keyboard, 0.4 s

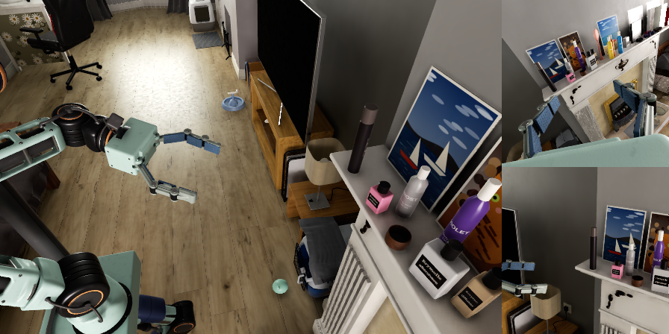R -103 417 428, 94 24 -25, -28 7 -96, 120. Camera 555, -2 69 72, 100 3 0

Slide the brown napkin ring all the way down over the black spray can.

> d84 f10 s16 i2 q2 j10 x28
